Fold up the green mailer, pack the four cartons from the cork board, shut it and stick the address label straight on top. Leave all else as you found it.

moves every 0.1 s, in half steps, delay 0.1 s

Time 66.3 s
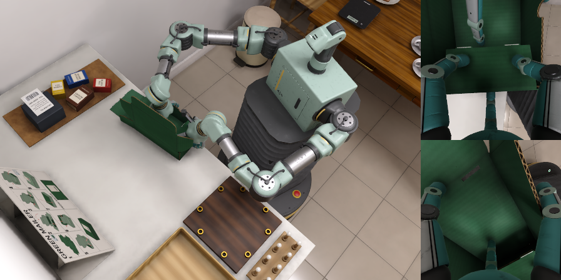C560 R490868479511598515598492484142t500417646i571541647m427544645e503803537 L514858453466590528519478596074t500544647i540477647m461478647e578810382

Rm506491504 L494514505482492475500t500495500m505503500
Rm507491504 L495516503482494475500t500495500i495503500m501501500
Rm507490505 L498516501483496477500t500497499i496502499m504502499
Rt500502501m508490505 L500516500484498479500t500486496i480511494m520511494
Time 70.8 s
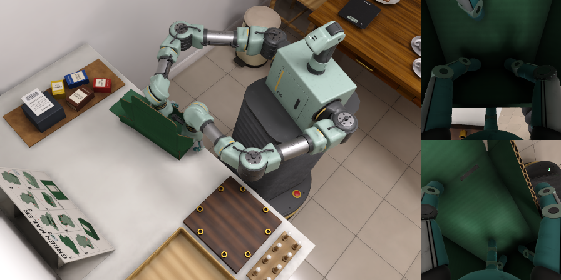C560 R489869479512598515598491484142t500415645i571541647m429544645e503804537 L517869451496600503510498599060t500539647i532484646m466481647e567802398

Rt500507503m510488506 L502490499500500500500t500509500i509493500m493496500
Rm510487506 L502484499t500501500
Rt500507503 L502474499499500498500
Rt500507503m510487505 L502458499
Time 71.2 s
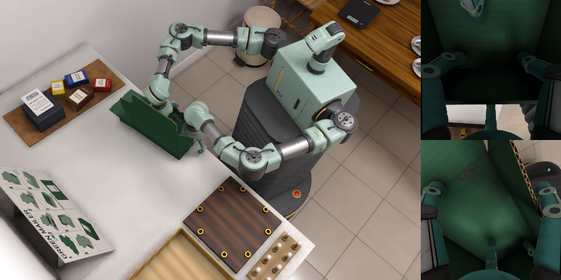C560 R490868479512598515598491484142t500416646i571541647m429544646e503804537 L517868451496600503511498599091t500553647i546473647m454473647e567802398

Rm510486505 L503442497497500497500
Rt500508503 L503432497496500495500
Rm510485505 L505430496e497458508
Rm510485504 L507432497497500495500
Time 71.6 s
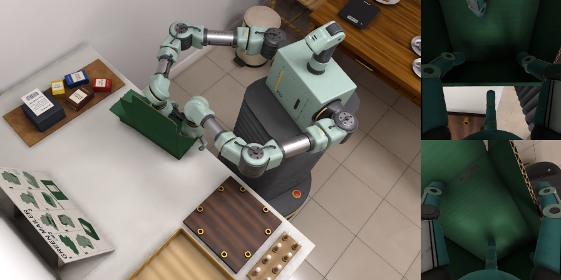C560 R490868479512598515598491484142t500417646i571541647m429543647e503804537 L518860450498600501511499599091t500553647i546473647m454473647e567796398

L510442493
Rt500508502m511485504 L516460488498500496500
L523476483
Rm510484505 L528486479
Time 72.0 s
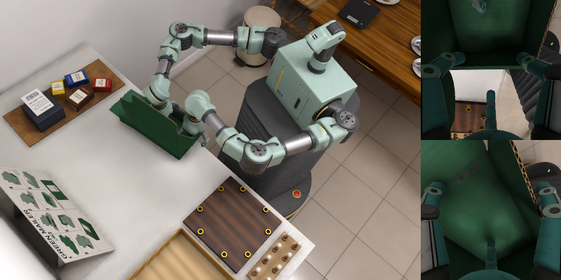C560 R490868479511598515598491485142t500417646i571541647m429542646e503803537 L519851449500600500511500599091t500553647i546473647m454473647e567790398

Rt500508503 L528492480
hold
Rm510484505
Rm510483505 L503498497
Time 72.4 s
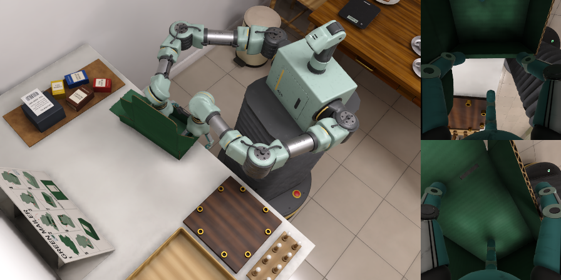C560 R490868479511598515598491485142t500418647i571541647m429542646e503803537 L523850447500600500511500599091t500553647i546473647m454473647e569789394

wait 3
Rm511483506
L501498497
hold
Rm511483505 L503500497
Rt500507502
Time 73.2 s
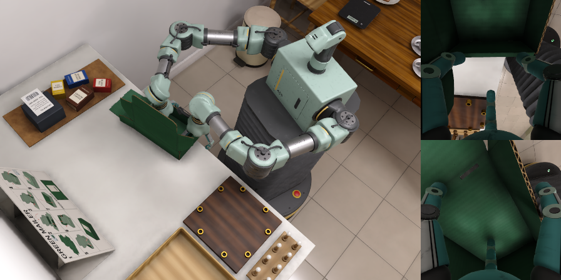C560 R490868479511598515598491485142t500418647i571541647m429542647e503803537 L523850446500600500511500599091t500553647i546473647m454473647e570789394

Rm510482505 L502500499
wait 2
Rt500506502 L501504502
L502512504500498500500
L501518506
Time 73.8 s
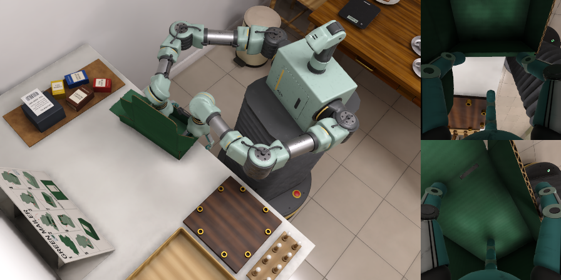C560 R490868479511598515598491485142t500419647i571541647m429541647e503803537 L523850446500600500511500599091t500553647i546473647m454473647e570789394

L500522504498498501500
Rm510483504 L502522504496498502500
Rt500505502 L503524501
L502530499496500502500i500501500
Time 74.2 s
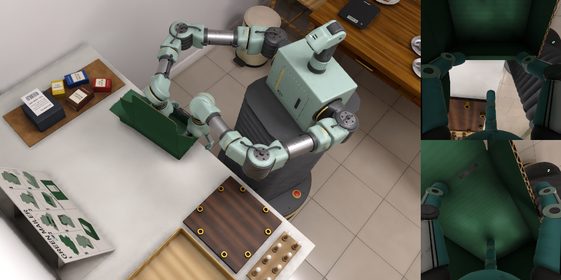C560 R490868479512598515598491485142t500419647i571541647m429540647e503803537 L523852447499600499509501600090t500553647i546473647m454473647e569790394

Rt500505502 L502534499
L503532497498500496500
Rt500504501 L503532497501500493500
Rm511485504 L503532497502500490500i500502501
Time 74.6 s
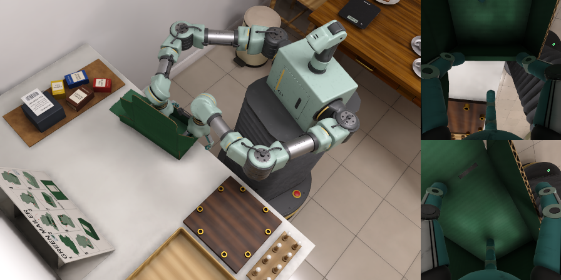C560 R490868479512598515598491485142t500419647i571541647m429540647e503804537 L523853447497600500509500600090t500553646i546472646m454473647e570791394

L501528497504500489500
L504520498
L504508498498500492500i500502503
Rm511486505 L504496498497500495500i500502503
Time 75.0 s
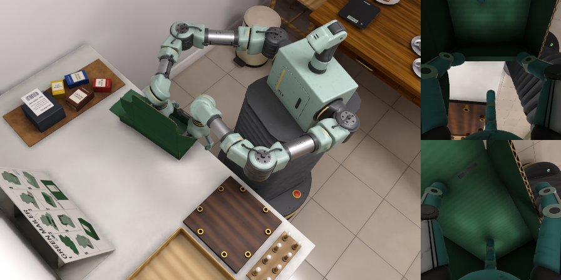C560 R490868479512598515598490485142t500418647i571541647m429540646e503804536 L523853447498600502510498600091t500553647i546473645m454473647e570792393

L505484497499500498500t500496500i495504502m503502499
L506472495506500508500t500488500i489507501m510506500
L510460489515500519500t500488500i490506500m510506500
Rt500503501 L513450476522500529500t500488500i489506500m511506500
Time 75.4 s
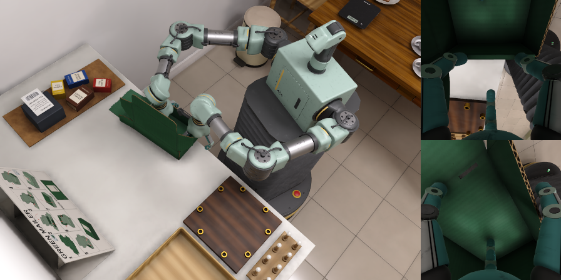C560 R490868479512598515598491485142t500419647i571541647m429540646e503803537 L523852447498600502510499600081t500549647i542476647m457475646e570790393

L515446460528500533500t500488500i489506500m511506500
Rm511486505 L514440441535500532500t500487500i489506500m511506500
L514436421538500531500t500487500i489506500m511506500
L514432406540500530500t500487500i489506500m511506500e612548389
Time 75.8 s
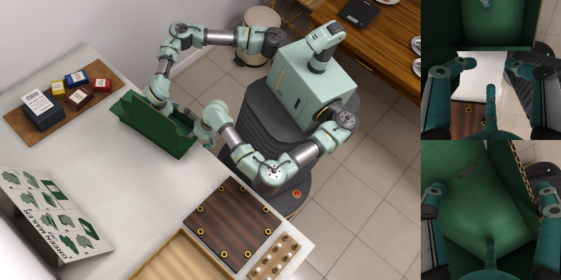C560 R490868479512598515598490485142t500419647i571541647m429540647e503803537 L524844442481597515511487599050t500532647i528484647m471483647e579792379

Rm511487505 L511432396540502530500t500487500i489506500m511506500
Rt500503502 L494440397539500533500t500494500m511506500
L474452411535500532500t500494500i494503500m505503500
L449472442528500527500t500499499i498501499m503502499
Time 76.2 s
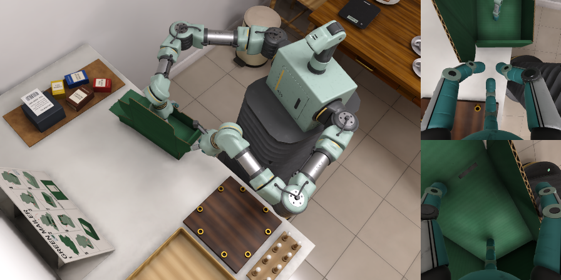C560 R490868479512598515598490485142t500418647i571541647m429540647e503804537 L526833428466587535515468594021t500517647i516491647m483490647e597799363

Rm510488505 L435488479518500520500t500487494i485508492m514508492
Rt500503501 L447496524501496517500t500499500i498501500m502502500
L471496562484492518500t500494498i492505496m508505496
Rm509489504 L500494586473488517500t500505503i505497503m496497503
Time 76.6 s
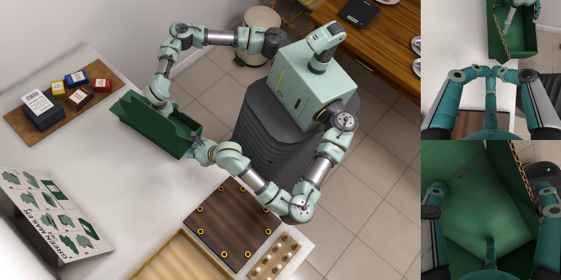C560 R490868479512598515598490485142t500419647i571541647m430540648e503803537 L517830422456578545519460589002t500509644i507496644m492496644e601805361

Rt500502500 L513494595468488517500
L510494588470490512500t500505502
Rt500501500 L496492577477492508500t500503501
L467490548488496499500t500503501
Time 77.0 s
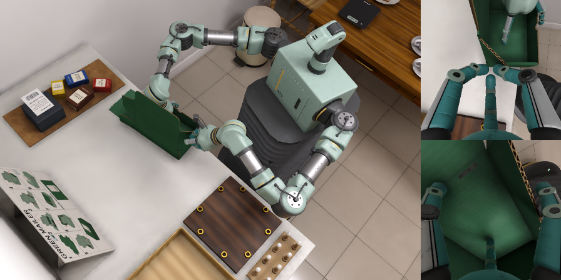C560 R490868479512598515598490485142t500419647i571541647m430540648e503804537 L517829434447579530517475595010t500513646i511493646m489493646e593800366

Rm509490503 L441488520498500492500m499500500
L421490495505504487500
L415496482506504484500t500504501
L414504480495502485500t500503501
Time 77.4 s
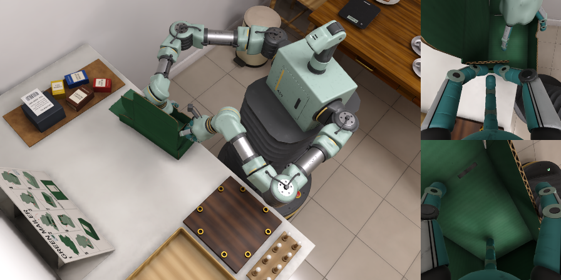C560 R490868479512598514598490484142t500417646i571541647m428538647e503804537 L511828439448582526515479597010t500514646i509492646m488493646e586795373

Rt500502501m508495503 L427510490484498485500t500507501i509499501m496498500
Rm507497503 L478502519475496489500t500516500i518494501m489494500
Rm506499503 L536490549472494496500t500521500i523492501m487492501e473450541
Rm506501502 L580488578472496493500t500519499i523493500m490494500
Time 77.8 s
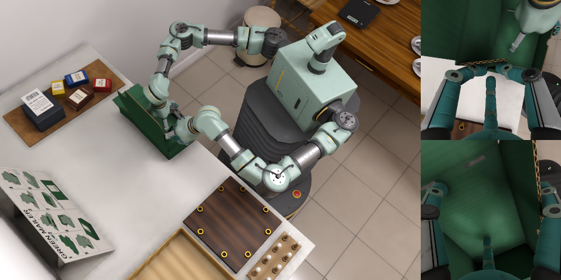C560 R489868479512598514598490483142t500419647i571541647m429532648e503803537 L500829437455587522513482598021t500521647i513489646m484491646e579791380

Rm507503502 L599494591473496490500t500507500i519497500
Rm506504502 L602514598477498480500t500496500i513500500
Rm506505502 L597528596479498474500t500493500i507502500
Rm506506502 L570528571485498476500i502503500
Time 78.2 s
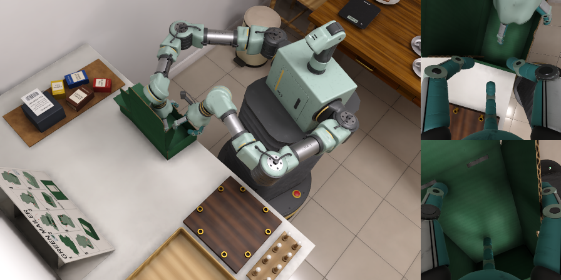C560 R489868479512598514598491483142t500420647i571541647m429533648e503804538 L512828449459591508510496599054t500536647i535481646m475485646e575783387

Rm507506501 Li492503501
Rt500499500m507506501 L517506514t500499500i490502501
Ri499500500m508507501 L507500501i491501500
Rm508507501
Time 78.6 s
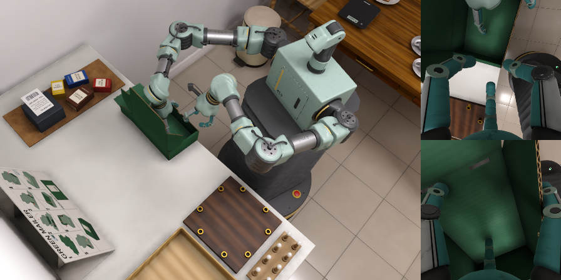C560 R489868479511598514598491483142t500421648i572541646m428537647e503803537 L521832458468595501509502600048t500531646i531484647m474485646e571779395

Rt500499499m508506501
Rt500498499
Ri499500501m506501502
Rm506500502 L497510497499504494500
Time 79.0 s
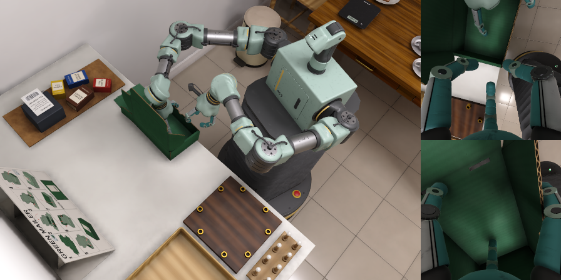C560 R489868479511598515598492483142t500419647i571541646m431546646e503803537 L521832458468595501509501600045t500530646i527484646m474485646e571779395

R504516505 L486534489494512483500
Rm505497503 L478560481489520472500
Rm504495503 L471576476485524467500
Rm504493503 L472580478485524467500
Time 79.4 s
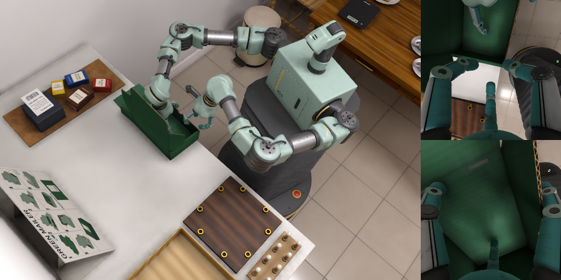C560 R490868479511598516598492484142t500418646i572541646m432549646e503803536 L520836457475597500514503599045t500530646i527484646m474485646e570781396

Rm504492503 L474580481487522471500
Rm504491503 L480576485491516476500e477540537
Rm504490503 L488572488497510484500e483550521
Rm504489503 L494568492499506489500e491552509
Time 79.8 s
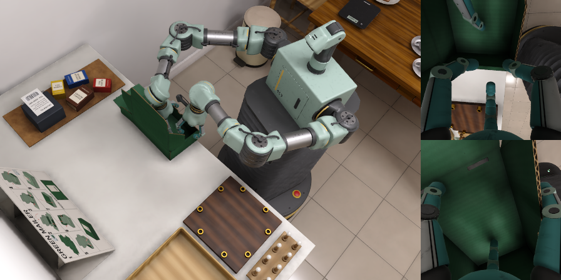C560 R490868479511598516598491484142t500417646i571541647m431548646e503803536 L516849454491599495526507596045t500530646i527484646m474485646e566785403

Rt500502501m504489504 L497566493502502495500
Rm504488504 L498556496
Rt500503501m504487504 L499536498
Rm504486504
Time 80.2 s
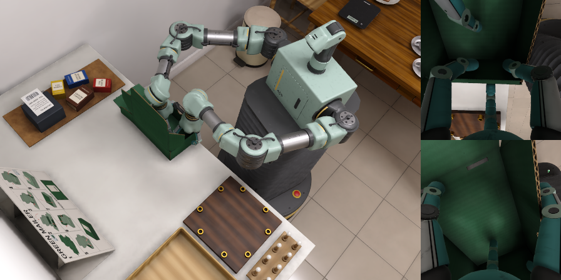C560 R490868479511598516598491485142t500416646i571541647m431547646e503803536 L515859453496600496529505596045t500530646i527484646m474485646e565793404

Ri501500500m503485504 L502506499
Rt500504502 Lt500493500i494503500m506504500
Rm503484504 L502502499500500500500t500489500i490506500m510506500
Rt500505502i499499500m503483504 L502500499t500489500i490506500m510506500
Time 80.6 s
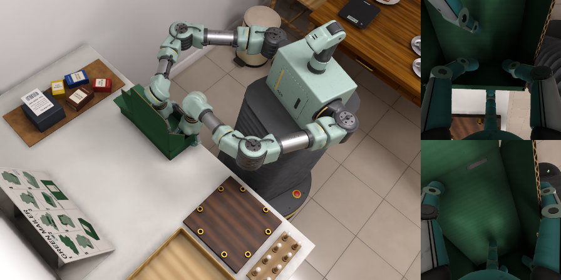C560 R490868479512598516598491485142t500416646i572541647m430546646e503803537 L515862453496600496529505596041t500528646i526485646m475486646e565794404

Rt500506502m504482504 Lt500490500i490506500m510506500
Rm505482503 Lt500496500i496502500m500501500
Rm505481504 Lt500496500i496502500m499500499
Rt500507503m506482504 Lt500496498i495503497m508505496
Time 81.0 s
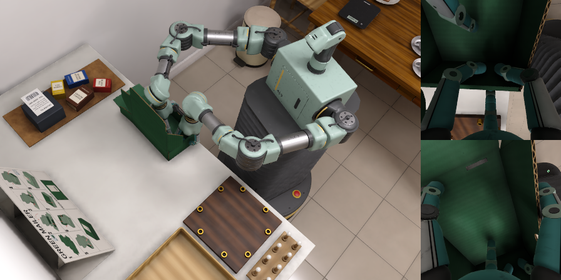C560 R490868479512598515598491485142t500415646i570541647m427543646e503804537 L515862453496600496529505596018t500515646i515492647m484490648e565794404

Lt500486492i481511488m522513487
Rt500508503m508484504 L502498499t500484490i479512485m526515484
Li483509489m524515484
Rt500508503m509485505 Lt500486492i484506490m527517481
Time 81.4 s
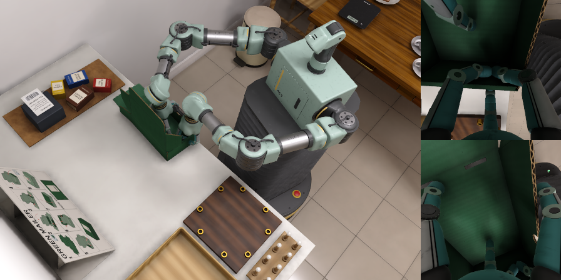C560 R490868479512598515598491485142t500416646i570541647m426540646e503804537 L515862452496600496529505596005t500509643i506498642m487491646e565794404

Rm510485505 Lt500484490i481507487m529519477
R503514507507502501500 L502496499t500482488i479508484m531520474
R504510509501504506500 Lt500482488
R506492508498504510500t500508502m511486505 Li479507485
R506460508 L504496498t500483489i480506486m529520476
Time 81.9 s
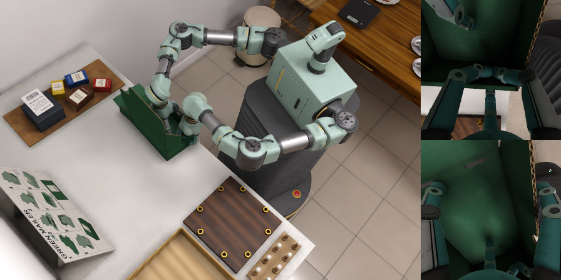C560 R490868479510599513599492485142t500418647i570541647m427539646e503804538 L515862452496600496529505596004t500508643i506499642m488492646e565794403

R504428505m511488505
R503402501t500497499m505499502 Lt500488493i485502492m524518482
R504394500t500503498i494497500m503506497 L507496497t500490495i488499495m520516485
R504398500500502500500t500508499i490494500m504507496
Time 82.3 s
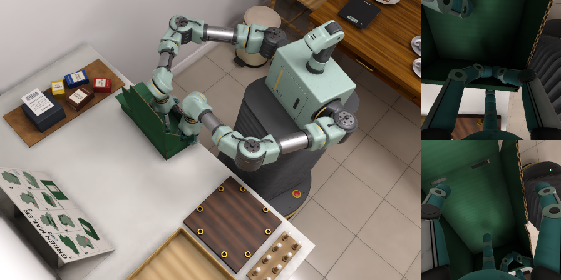C560 R490859480507599513599495484135t500423648i570540647m437528651e503798540 L515862452496600496529505596004t500509643i506499642m488492646e565794403

R507412501497508499500t500510499i491495499m503504496
R511434499495518498500t500509499i491495499m506499498 L504494498t500491495i489498495m519516486
R513454500495526498500t500507499i491495499m508496499 L502492490500504500500i490497496m518516487
R517468499492532497500t500506500i489494500m510495500 L501492473500514500500t500492495i490496496m517516487
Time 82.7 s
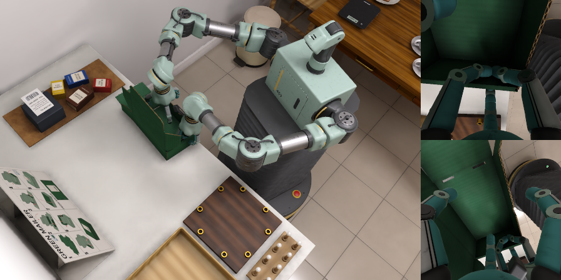C560 R491846480508599511598494479114t500435647i557533646m444532647e504789541 L516862452496600496529505596005t500509644i507499642m487492646e565794403

R518474501490536498500t500506500i489494500m510494500 L502494457500524500500i491496497
R520478500490536498500t500506500i489493500m510494500 L501498445500530500500t500493496
R520480500488536499500t500507500i489494500m510494500 L502498442500534500500i492495497
R520482500488536499500t500507500i489494500m510494500 L501498440500534500500
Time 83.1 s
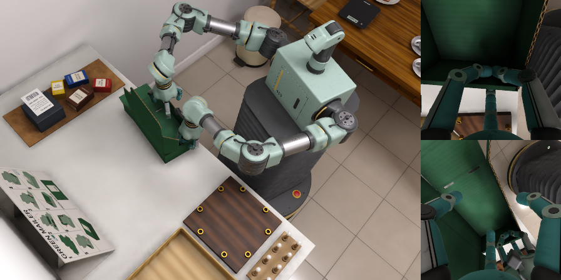C560 R493843480511599505592492462090t500443646i544525646m456525647e505786544 L515861446496600496540505592005t500509644i507498642m487492646e567793399

R520482500488538497500t500508500i490494500m511494500 L501496440500536500500
R520482500489538496500t500508500i490494500m511494500 L501496440500534500500i491495498m518517486
R520480500489538496500t500511500i490494500m511494500 L501496440500534500500
R520480500490536498500t500512500i490494500m511494500 L501496440500534500500
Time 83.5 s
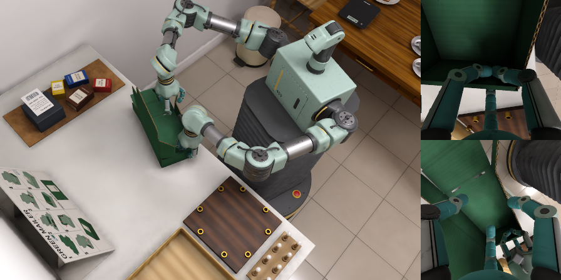C560 R496840479513599496582487445064t500453647i532518646m468518647e506785549 L515861437496600497556505583005t500509644i507498642m487492646e570791393

R520480500490536498500t500512500i490494500m511494500 L500498438501534502500
R520482500488536499500t500512500i490494500m511494500 L501498440500534500500i492494498
R520482500488536499500t500512500i490494500m511494500 L502498442500534500500
R520482500488536499500t500512500i491495500m505497500 L501498445500532500500i493493499
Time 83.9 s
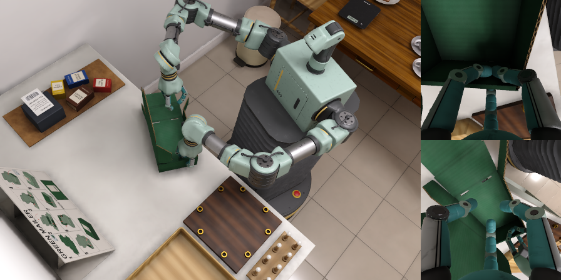C560 R498838479512599488570483430035t500469647i520512647m481511647e507784554 L515861428495600498570505571005t500509644i507498643m487493646e573791388

R520480500490538498500t500512500i496497500m505497499 L501498453500528500500
R520480500489538496500t500512500i496498500 L502502466500520500500
R520484500490532498500t500506497i490495495m511493495 Lt499494496i494493499
R513488500t500502500i498499500m501499500 L503502492m517516487
